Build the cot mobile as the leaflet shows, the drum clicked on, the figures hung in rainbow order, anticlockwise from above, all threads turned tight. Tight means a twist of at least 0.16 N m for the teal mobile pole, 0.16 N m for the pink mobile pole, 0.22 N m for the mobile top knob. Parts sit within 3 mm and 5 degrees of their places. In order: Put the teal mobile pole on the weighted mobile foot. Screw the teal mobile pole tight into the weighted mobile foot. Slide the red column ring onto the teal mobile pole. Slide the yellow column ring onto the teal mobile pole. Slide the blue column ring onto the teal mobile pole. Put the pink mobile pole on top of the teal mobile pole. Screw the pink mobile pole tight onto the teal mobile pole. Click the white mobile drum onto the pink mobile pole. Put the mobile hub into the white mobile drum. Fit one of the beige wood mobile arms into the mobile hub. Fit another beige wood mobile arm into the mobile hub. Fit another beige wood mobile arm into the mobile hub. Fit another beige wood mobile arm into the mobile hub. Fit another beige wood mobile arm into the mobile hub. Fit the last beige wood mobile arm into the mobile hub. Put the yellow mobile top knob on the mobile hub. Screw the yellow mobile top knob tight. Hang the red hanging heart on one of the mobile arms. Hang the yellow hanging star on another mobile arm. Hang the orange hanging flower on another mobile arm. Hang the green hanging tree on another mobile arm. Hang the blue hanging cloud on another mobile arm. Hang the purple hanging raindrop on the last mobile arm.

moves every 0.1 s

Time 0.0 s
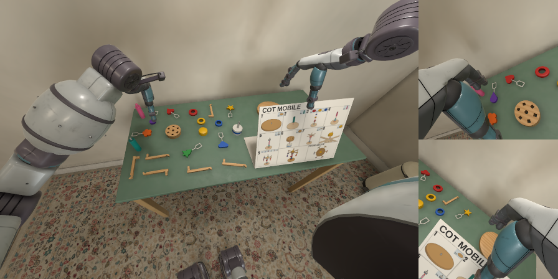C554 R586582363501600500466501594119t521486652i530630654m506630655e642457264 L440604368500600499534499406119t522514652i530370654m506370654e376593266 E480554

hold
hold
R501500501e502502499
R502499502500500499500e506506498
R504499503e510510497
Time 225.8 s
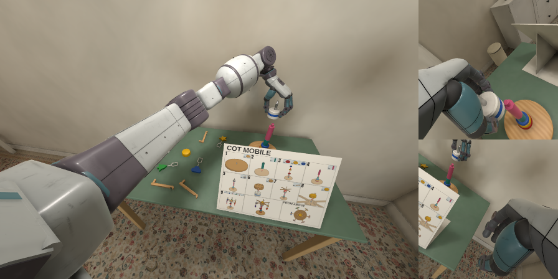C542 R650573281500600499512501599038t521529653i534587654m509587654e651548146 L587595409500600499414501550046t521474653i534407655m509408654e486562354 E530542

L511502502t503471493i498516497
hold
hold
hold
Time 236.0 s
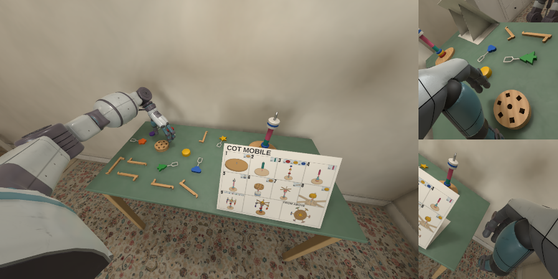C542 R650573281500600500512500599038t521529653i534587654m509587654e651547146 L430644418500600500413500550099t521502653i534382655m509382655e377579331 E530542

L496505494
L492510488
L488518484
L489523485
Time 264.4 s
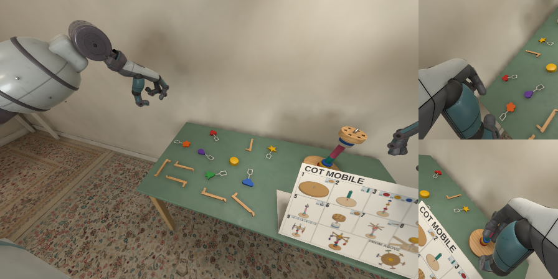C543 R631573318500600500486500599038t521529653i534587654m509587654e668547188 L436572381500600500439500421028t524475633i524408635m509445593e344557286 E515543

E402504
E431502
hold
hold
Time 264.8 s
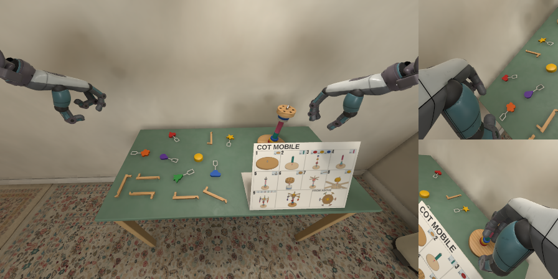C544 R601572352500600500458500591038t521529653i534587654m509587654e674547237 L396572356500600500464500407028t524475633i524408635m509445593e334557239 E498543

hold
hold
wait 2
L500508499500503499500t500499500i500501500
L500519497500507499500t500495500i501505500
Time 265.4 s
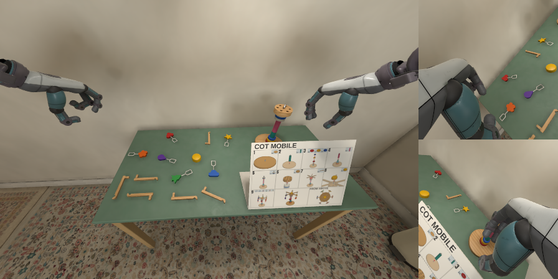C544 R600572353500600500457500590038t521529653i534587654m509587654e673547239 L395573355501600500464500407028t524475633i524408635m509445593e334557237 E498543

L499536494500514498500t500492500i501508500
L499547492500519497500t500490500i501510500
L498556491500522496500t500491500i500505500
L498558491500522496500i501505500
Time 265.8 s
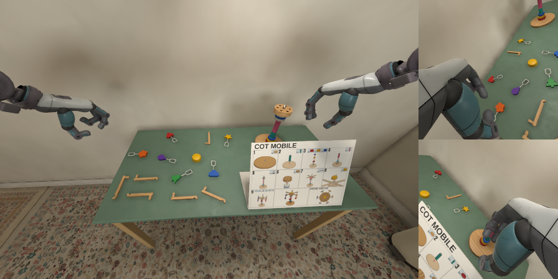C544 R600572353500600500457500590038t521529653i534587654m509587654e674547239 L395590352504600499443502418013t524465633i526418635m509445593e333558230 E498543

L498560491499523496500t500505499i500502499
L499559491499523497500t500502498i501507497m500500497
L499560492498523497500t500503500i500502500m500501500e507527509
L499559492498523497500t500498501m500500501e509530512
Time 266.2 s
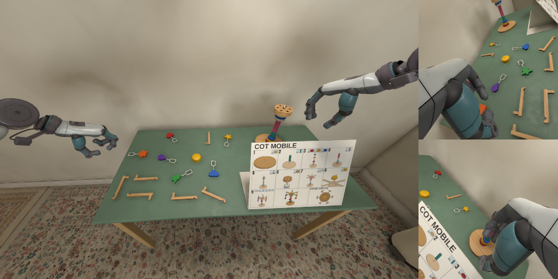C544 R600572353500600500457500590038t521529653i534587654m509587654e674547239 L394614348508600496420505440011t524466632i527423634m509446591e335566230 E498543

L499559492498523497500t500497501e511533514
L500559491498523497500t500498500
L500557491497523498500t501495498i501505498m500500498
L500551493497521498500t500499500i500499500m499500500
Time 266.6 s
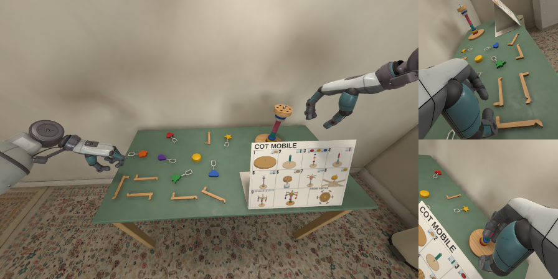C544 R600572353500600500457500590038t521529653i534587654m509587654e674547239 L394638344512599491405508469008t524463633i526423635m509445593e340580236 E498543

L500538495498515499500t500499500i500501500m500501500
L500524497499510500500i500497501m500500501
L499510498
L500504499
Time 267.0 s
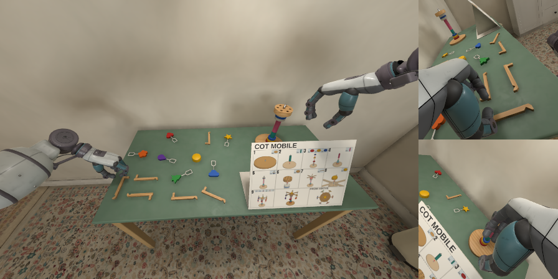C544 R600572353500600500457500590038t521529653i534587654m509587654e674547239 L394649342511599487402509484008t524462633i527422635m508446593e344587241 E498543

hold
hold
hold
hold
L499506495
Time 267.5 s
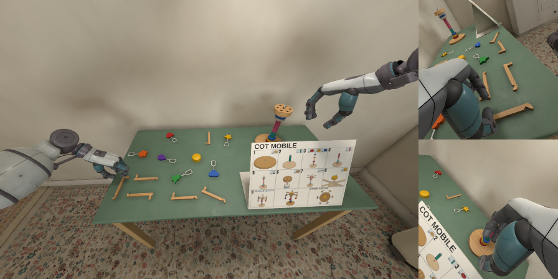C544 R600572353500600500457500590038t521529653i534587654m509587654e674547239 L394649342511599487402509484008t524462633i527421635m508446593e344587241 E498543

L497514489
L496523484
L496526483499501500500e497499489
L498525488
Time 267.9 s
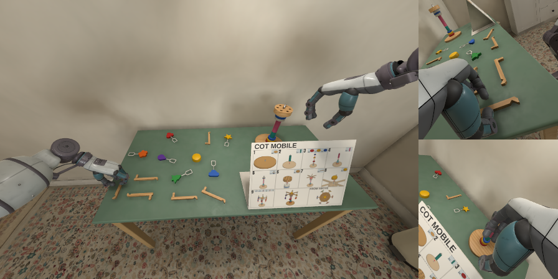C544 R600572353500600500457500590038t521529653i534587654m509587654e674547239 L392659336511598486402508484008t524462633i527421635m508446593e343587237 E498543

L499519495500500500500
L500512499
L500507500
hold
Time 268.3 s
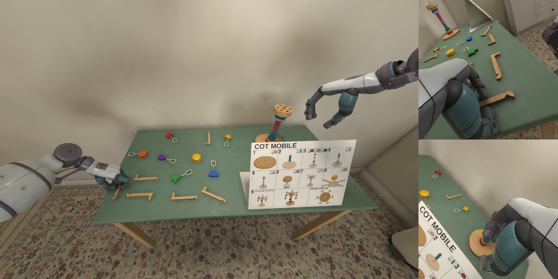C544 R600572353500600500457500590038t521529653i534587654m509587654e674547239 L392663335511599487402508484008t524462632i527421635m508446593e343589236 E498543

Lt500500501
hold
hold
R505498504500503500500 Lt500497500i500503500
R511494510500508500500 L500502501t500496500i500505500
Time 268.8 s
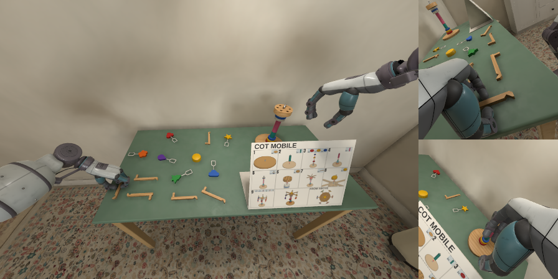C544 R601572354500600500460500592038t521529653i534587654m509587654e674547239 L392663336510599487402508484006t524461633i527423635m508446593e343589236 E498543

R521489518500515500500
R528486525500520500500 Lt499497500i500505500
R534483530500524500500 Lt499498501i500505500
R537481532500526500500 Lt500498501i501505500
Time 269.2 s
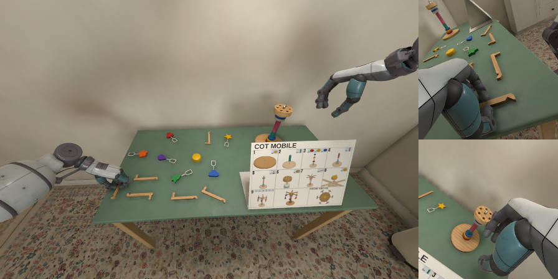C544 R613566364499600499487500599038t521529653i534587654m509587654e672551245 L392663336510599487402508484000t524458633i527428636m508446593e343589236 E498543

R538480533500527499500 Lt500500499i500502499
R537481532500527499500 Lt500495497i501506496m500500497
R535482531500526499500 Lt501489494i502510493m500501496
R532483528501524499500 L500500500t501488495i502511494m500500496
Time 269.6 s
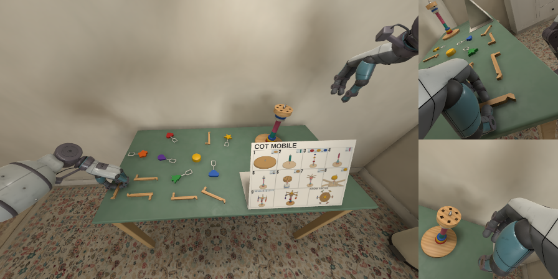C544 R628558376498600499524501597038t521529653i534587654m509587654e667556258 L392663336510599487402508484000t524457632i527429635m508446590e344589236 E498543

R524487522501518498500 L500496500t501487495i502512494m500500496
R516491514500512498500 L501490500m500500496
R508496507500506499500 L505478501499498501500i503513493m500500496
L511468504499496502500m500500496
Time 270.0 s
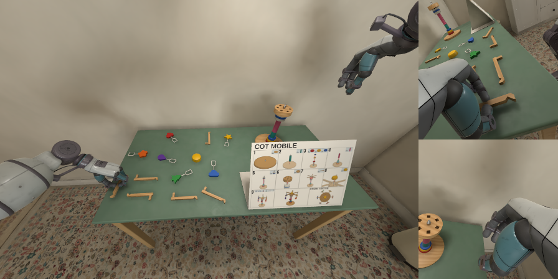C544 R633555381499600499538501592038t521529653i534587654m509587654e664557265 L393659336510599486402508483000t524456632i527429635m509446585e343587236 E498543

L524466511497490504500
L536471518495484505500m500500496
R500500500 L547478523493479506500
L551480527492477507500
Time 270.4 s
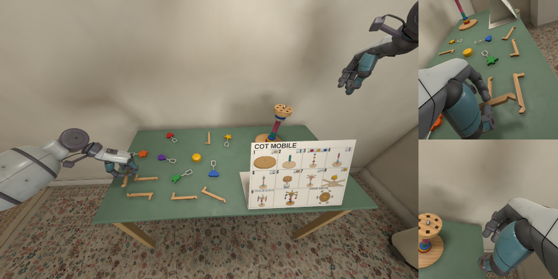C544 R633555381500600500538500592038t521529653i534587654m509587654e664557266 L408646343506598480408497460000t524456632i529430635m509446581e343586241 E498543

L553481527491476507500t502488494m500499498e514507533
L552480528491475507500
L551481528491474507500
L551481527491474506500
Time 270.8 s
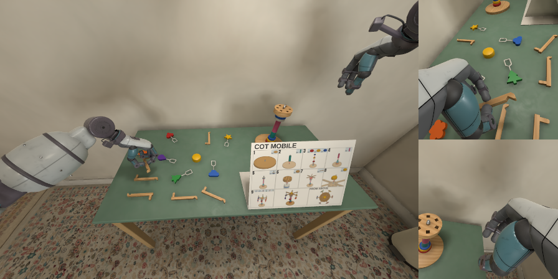C544 R633555381500600500538500592038t521529653i534587654m509587654e664557266 L429639354504595468428481433000t525456632i529430635m509445579e351590256 E498543

L550481528490474505500
L550481528490473504500
L549480528490473504500
L549480527489473504500
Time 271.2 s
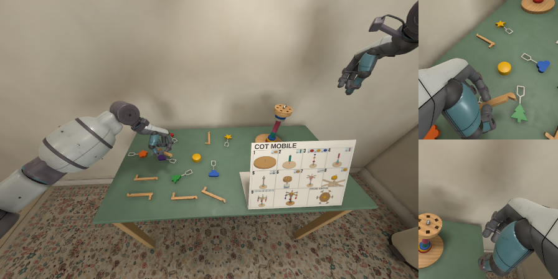C544 R633555381500600500538500592038t521529653i534587654m509587654e664557265 L449631365513589457458466416000t525456632i529430635m509445579e363594274 E498543

L549480528489473503500e537500546
L549481527489473502500e538498544
L548481527490472501500
L548481526490472500500
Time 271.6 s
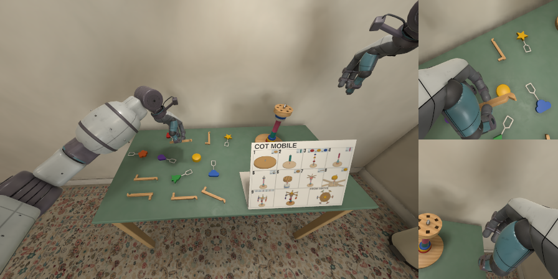C544 R633555381500600500538500592038t521529653i534587654m509587654e664557265 L467623374526583451489452413000t525456632i529430635m509445579e379593292 E498543

L548481526490473500500
R500500500 L549481526489474499500
L549483526489474499500
L549483525490474498500
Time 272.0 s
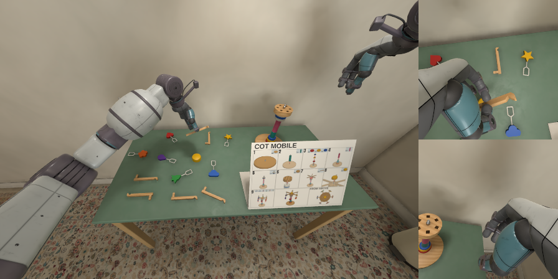C544 R633555381500600500538500592038t521529653i534587654m509587654e664557266 L488615385545575452519439423000t525456632i529430635m509445579e397592306 E498543

L549482524491474497500e544491526
L549483523491474497500t503488494
L549483523492475497500
L550485523492476496500
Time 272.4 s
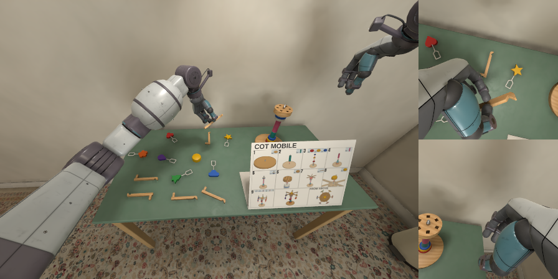C544 R633555381500600500538500592038t521529653i534587654m509587654e664557266 L511607396566566463543427446000t525456632i529430635m509445579e416589316 E498543

L551484523492476495500e540485518
L552485522493477495500e530473518
L551484521494477495500e528470517
L550484521494478494500e535478514
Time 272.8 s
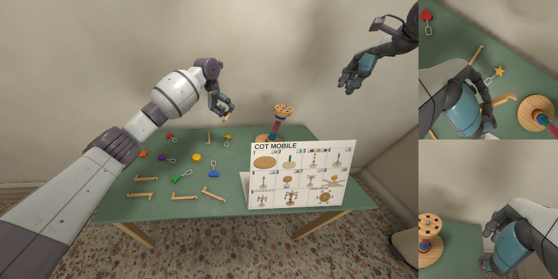C544 R633555381500600500538500592038t521529653i534587654m509587654e664557266 L532601406579558480551420470000t526456632i529430635m509445579e431580323 E498543

L551486520494478493500e542487511
L553487521494478494500
L554486521495479494500
L554487519496480493500e543482506
